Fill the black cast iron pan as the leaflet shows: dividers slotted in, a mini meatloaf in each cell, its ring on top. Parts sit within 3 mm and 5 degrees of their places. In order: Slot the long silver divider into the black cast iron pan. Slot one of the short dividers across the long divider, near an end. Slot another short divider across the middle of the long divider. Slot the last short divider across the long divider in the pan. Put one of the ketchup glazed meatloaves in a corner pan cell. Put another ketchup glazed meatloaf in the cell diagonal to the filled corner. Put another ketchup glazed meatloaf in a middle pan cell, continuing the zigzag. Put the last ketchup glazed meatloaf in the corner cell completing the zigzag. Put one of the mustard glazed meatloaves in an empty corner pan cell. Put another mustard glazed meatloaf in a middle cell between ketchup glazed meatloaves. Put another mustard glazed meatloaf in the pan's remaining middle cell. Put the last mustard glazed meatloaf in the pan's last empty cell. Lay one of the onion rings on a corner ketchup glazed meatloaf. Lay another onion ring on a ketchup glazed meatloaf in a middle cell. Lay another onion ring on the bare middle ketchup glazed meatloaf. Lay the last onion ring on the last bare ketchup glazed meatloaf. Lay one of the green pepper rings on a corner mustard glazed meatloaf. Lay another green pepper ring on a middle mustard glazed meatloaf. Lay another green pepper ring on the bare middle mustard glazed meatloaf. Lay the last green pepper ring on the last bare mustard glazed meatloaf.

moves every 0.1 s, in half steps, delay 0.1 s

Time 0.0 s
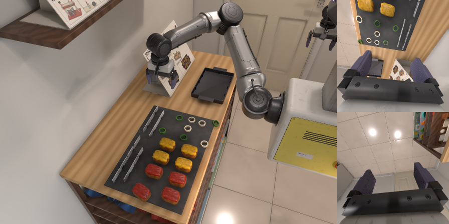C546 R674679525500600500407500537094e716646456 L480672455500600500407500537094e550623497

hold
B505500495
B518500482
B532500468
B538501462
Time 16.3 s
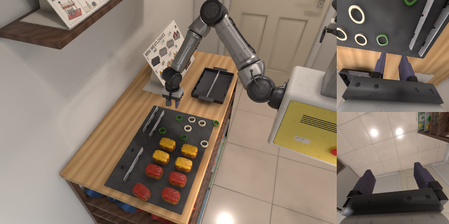C546 R694679533500600500412500547094e729646460 L488729479500600500407500538034e535622505

L421508425
L427514429
L435520437
L455528456
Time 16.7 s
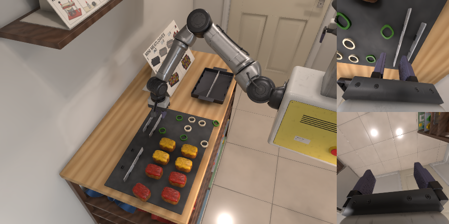C546 R694679533500600500412500547094e729646460 L471730463501600500407501538034e520630499

L477532478
L492526492
L499516498
L500506500
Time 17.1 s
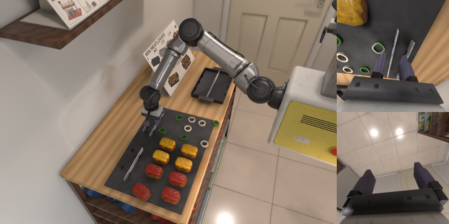C546 R694679533500600500412500547094e729646460 L465736457500600500407500538034e513637496

hold
hold
L500512502500500500481
L500526500
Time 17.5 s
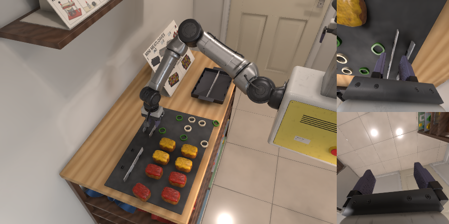C546 R694679533500600500412500547094e729646460 L465737457500600500407500538034e513637496

L500534500
L498532500
L500526500
L500520500
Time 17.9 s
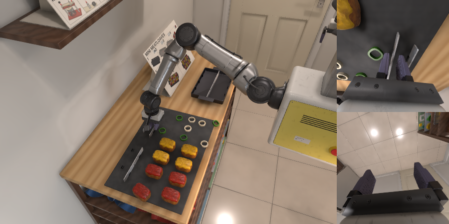C546 R694679533500600500412500547094e729646460 L465744457500600500407500538016e510640494

L500512500
hold
hold
L500500500500500500485
hold
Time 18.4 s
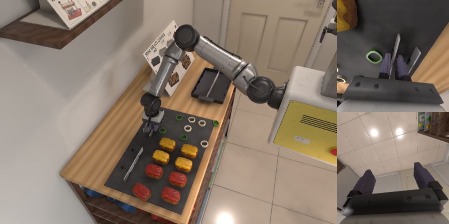C546 R694679533500600500412500547094e729646460 L465746457500600500407500538015e509642494

hold
hold
hold
hold
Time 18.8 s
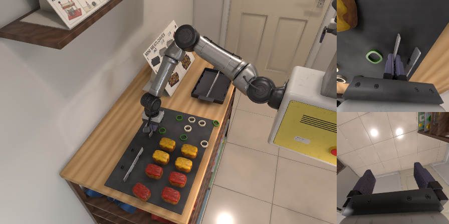C546 R694679533500600500412500547094e729646460 L465746457500600500407500538002e509642494

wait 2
L500484500
L500466500
L503450505
L511442513
L527446533500506500500
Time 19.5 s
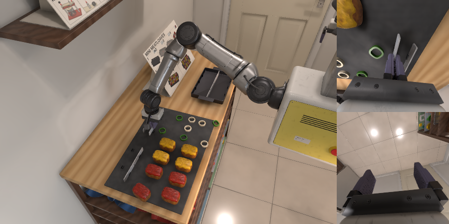C546 R694679533500600500412500547094e729646460 L465740457500600500407500538002e512638495

L543460552500512500500
L554476567500522500500e554450522
L559488570500530498500e553454517
L554494567500534498500e548464516
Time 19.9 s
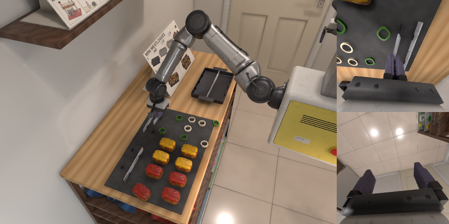C546 R694679533500600500412500547094e729646460 L473731467500600500411500546002e522628500

L549498559500536500500e542472514
L546500556500536500500e538474511
L546500555500536498500
L544500554500534498500
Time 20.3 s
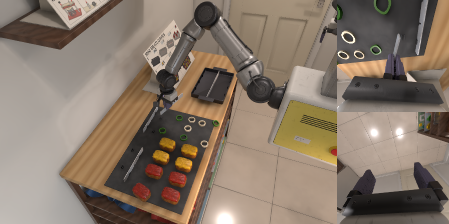C546 R694679533500600500412500547094e729646460 L484730480500600500426500567002e532622503

L544500556500534500500
L546500556500536500500
L546498555500536500500
L546500555500536500500
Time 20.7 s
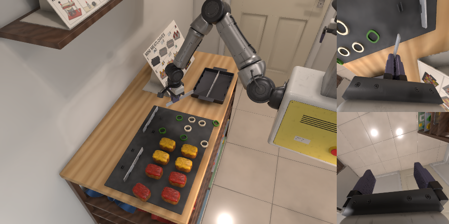C546 R694679533500600500412500547094e729646460 L494730492500600500446500584002e540618505

L546500556500536500500
L544500556500534498500
L544500556500534498500
L546500555502536500500
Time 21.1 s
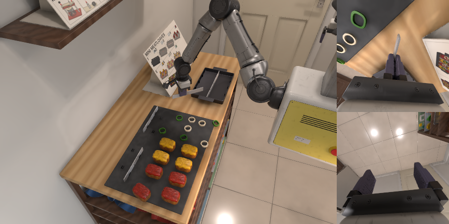C546 R694679533500600500412500547094e729646460 L504730504500600499470501595002e548616508

L546498555502536500500
L546498555500534500500
L544500556500534500500
L544500556500536500500
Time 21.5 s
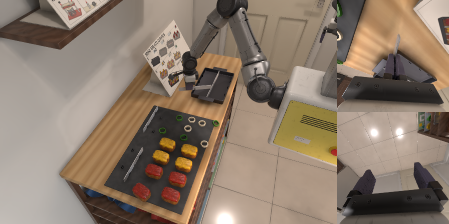C546 R694679533500600500412500547094e729646460 L513730516500600500495500600002e557615511

L546500556500536498500
L547500559500536498500
L551500562500534500500
L559500570500532500500e551510512
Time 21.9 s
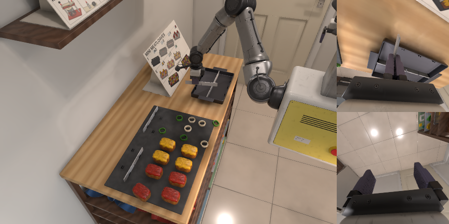C546 R694679533500600500412500547094e729646460 L523730528500600500522500598002e566616513

L567500580500528500500
L568502585502518500500
L570506583
L565514578
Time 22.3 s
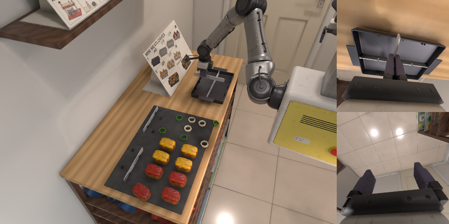C546 R694679533500600500412500547094e729646460 L537731544500600500541501591002e579620517

L557520570
L540526549
L521530526
L506526510
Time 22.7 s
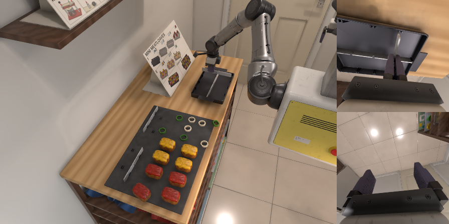C546 R695679533500600500412500547094e729646460 L549735558500600500541500591002e590629521

L500514502
hold
L500502500
hold
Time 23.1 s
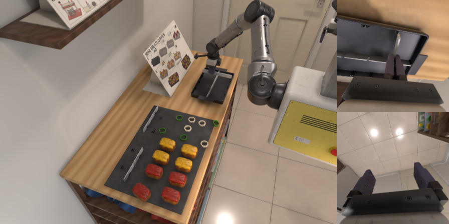C546 R694679533500600500412500547094e729646460 L550738560500600500541500591002e590631522

L500500500
hold
hold
L500500500498500500500
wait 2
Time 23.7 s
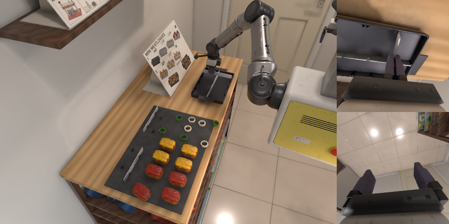C546 R694679533500600500412500547094e729646460 L550738560500600500541500591002e590632522

hold
L498500500
L497500497502496500500
L497502497
L499504498
L500508500
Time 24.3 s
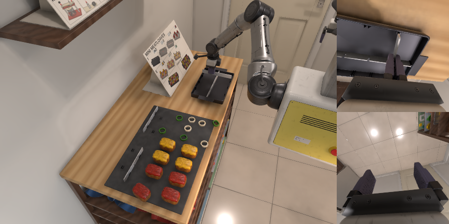C546 R694679533500600500412500547094e729646460 L549739559500600500539500592002e590632522

L500510500
L500512500
L500512500
L500512500e505512505
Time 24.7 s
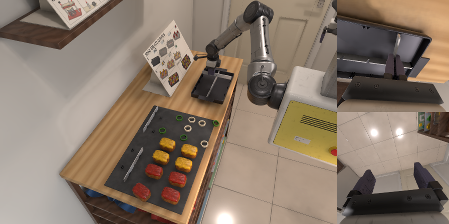C546 R694679533500600500412500547094e729646460 L549741559500600500539500592002e589633523

L500510500e507514506
L500512498e505514505
L500512498e503514505
L499512498e503514505
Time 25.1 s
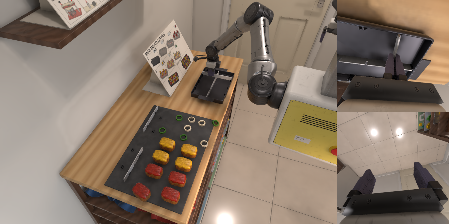C546 R695679533500600500412500547094e729646460 L549743559500600501540500592002e590635524

L499512498e503514505
L500512498e503514505
L500512498e505512503
L499512498e503514505
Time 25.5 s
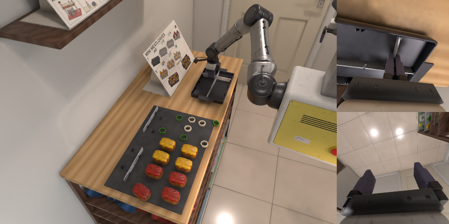C546 R694679533500600500412500547094e729646460 L549746559500600501540500592002e591638524

L499510498
hold
L500500498
hold
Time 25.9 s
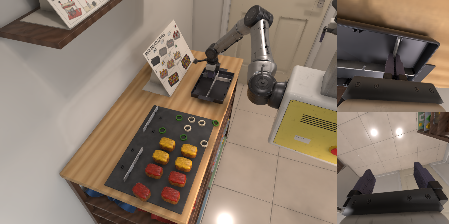C546 R694679533500600500412500547094e729646460 L549747559500600500540500592002e591639525

hold
L498500500
hold
hold
L498500500500500500514
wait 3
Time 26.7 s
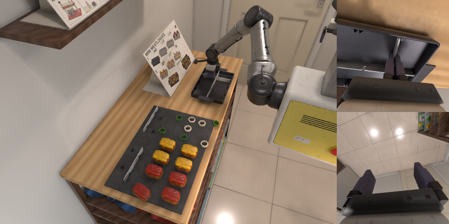C546 R694679533500600500412500547094e729646460 L549747559500600500540500592002e591639525

hold
hold
hold
hold
L500480500
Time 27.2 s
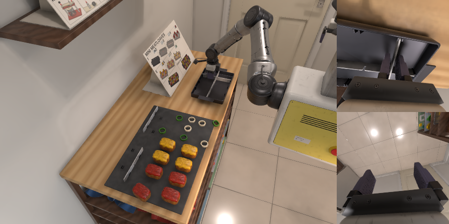C546 R694679533500600500412500547094e729646460 L549747559500600500540500592016e591639525

L499456498500498500518
L492440492
L480436479500496500500
L462444462500488500500
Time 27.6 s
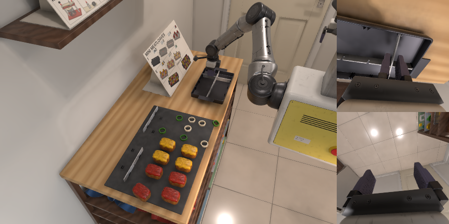C546 R694679533500600500412500547094e729646460 L549739558500600500539500592016e592634523

L449456448498480500500
L442474441498472500500
L440486440500466500500
L442496443500462500500
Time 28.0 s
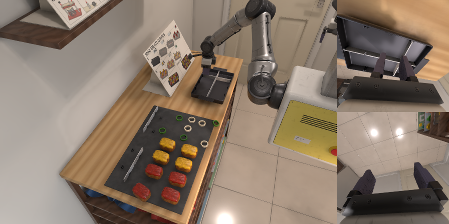C546 R694679533500600500412500547094e729646460 L539730549500600500526500597034e588625519

L445500445498464500500
L447500446500464500500e455494497
L447500446500464500500e456492495
L445500445500462500500e457496498
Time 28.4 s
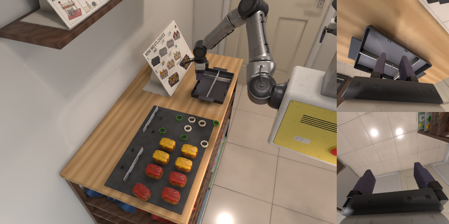C546 R695679533500600500412500547094e729646460 L527729537500600500499500600034e580623519

L447500446498464500500e459500498
L447500446498464500500
L447500448500464500500
L447500446500464502500
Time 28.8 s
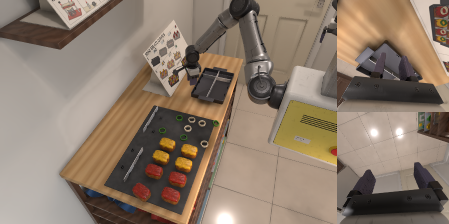C546 R694679533500600500412500547094e729646460 L515729525501600500472500596034e570623518

L447500446500464502500
L447500446500462500500
L447500448500462500500
L445500445500464500500
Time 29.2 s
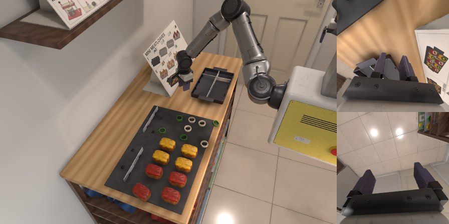C546 R695679533500600500412500547094e729646460 L504729514500600500447500585034e561624517

L447500446500464500500
L447500446500464500500
L447500448498464500500
L445500445498464500500
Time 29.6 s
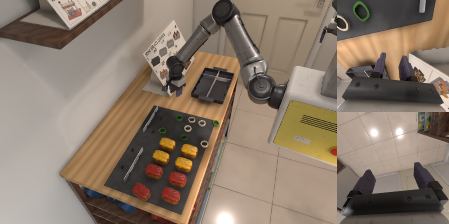C546 R694679533500600500412500547094e729646460 L493729502500600500426500567034e551627516

L442500443500464500500e444516484
L434500432500466500500e435518478
L426502424500472500500
L420504421500482502500
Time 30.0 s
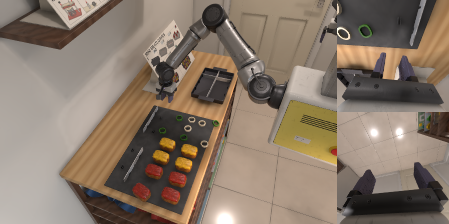C546 R694679533500600500412500547094e729646460 L480729490501600500411501546034e539631513

L422506421500490502500
L426512424
L431520430
L452530451
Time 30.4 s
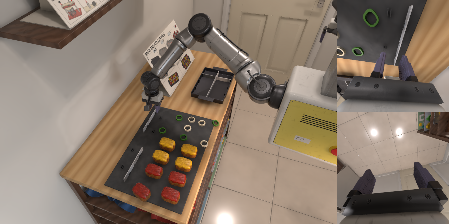C546 R694679533500600500412500547094e729646460 L463730473500600500407501537034e523639506

L476534473
L492526492
L498514500
L500506502
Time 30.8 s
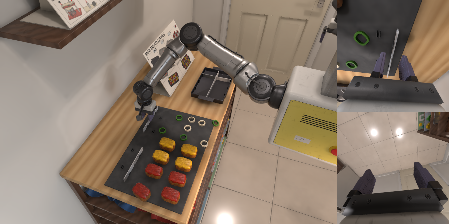C546 R695679533500600500412500547094e729646460 L456736466500600500407501537034e514645501

L500502500
hold
hold
L500512500500500500481
L500526500
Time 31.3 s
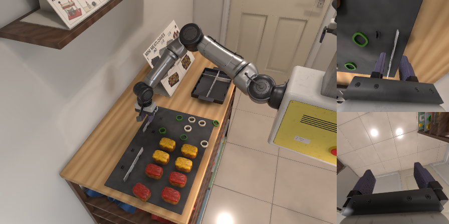C546 R694679533500600500412500547094e729646460 L456737466500600500407500537034e514645501

L500534500
L498532500
L500526500
L500520500
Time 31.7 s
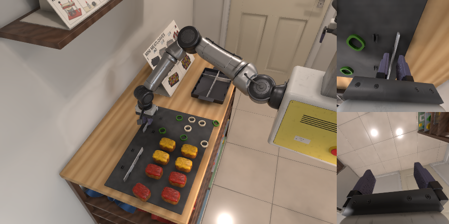C546 R694679533500600500412500547094e729646460 L456743466500600500407500537017e512648499

L500512500
hold
hold
L500500500500500500485
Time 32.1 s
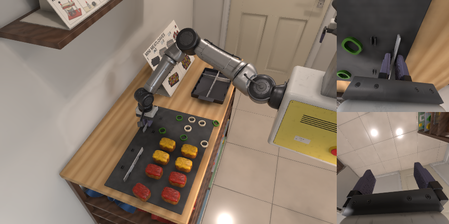C546 R694679533500600500412500547094e729646460 L456746466500600500407500537015e511649499

hold
hold
hold
hold
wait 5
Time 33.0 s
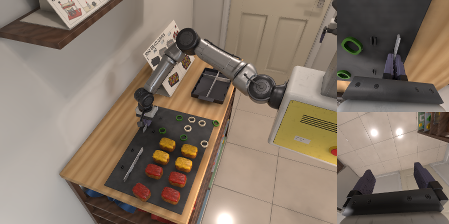C546 R694679533500600500412500547094e729646460 L456746466500600500407500537003e511649499

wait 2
L500484500
L501466502
L510450511500502500500
L522442520500506500500
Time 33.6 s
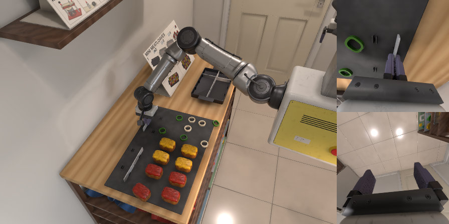C546 R694679533500600500412500547094e729646460 L456743466500600500407500537002e512647500

L537448534500514498500
L550460547500522498500
L556476551500530500500
L554488548500534500500
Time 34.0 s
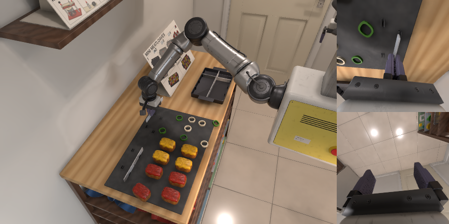C546 R694679533500600500412500547094e729646460 L463732472500600500411500546002e522639505

L551496545500536500500
L547498544500536500500
L547498544500536498500
L547500542500536498500e535472507
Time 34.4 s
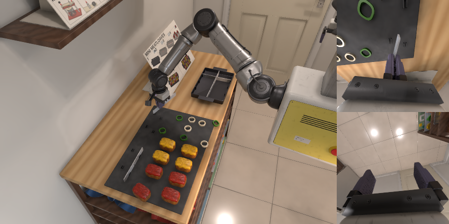C546 R694679533500600500412500547094e729646460 L474730482500600500426500567002e532632509

L547500542500536500500e537472507
L547500542500536500500e537476507
L549500545500536500500e537478507
L547500544500536500500e535480507
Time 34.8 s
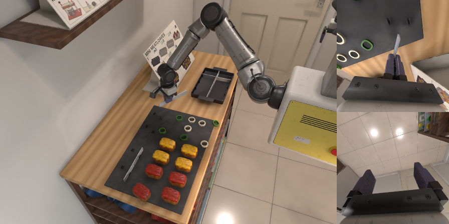C546 R694679533500600500412500547094e729646460 L485730491500600500447500585002e540627511

L547498542500534500500e536478505
R500500500 L547500542500534498500
L547500544500536498500
L547500544500536500500
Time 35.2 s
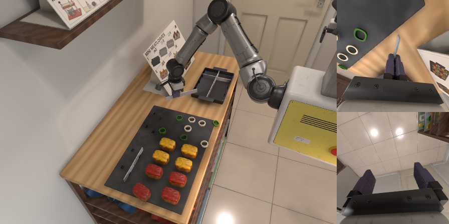C546 R694679533500600500412500547094e729646460 L495730501500600500471500596002e547622512

L547500542500536500500
L547500542500536500500
L547498544500536500500
L549500545500536500500
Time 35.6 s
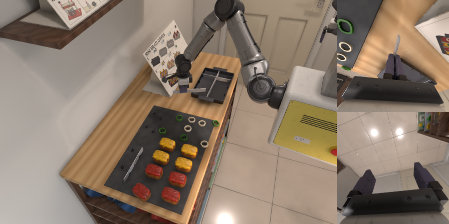C546 R694679533500600500412500547094e729646460 L505730510500600500497500600002e555620513

L549500545500536500500
L551500545500534498500
L559500554500532498500
L569500564500530500500
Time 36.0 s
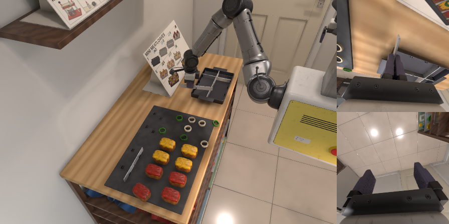C546 R694679533500600500412500547094e729646460 L516730520500600500524500597002e563618514

L577502572500520500500
L581506573500510500500
L578512570
L571518563
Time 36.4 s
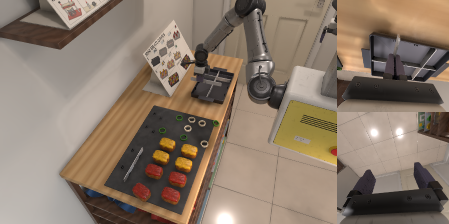C546 R694679533500600500412500547094e729646460 L531731534500600499538501592002e579621517

L549526543
L525532525
L508526510
L501514502
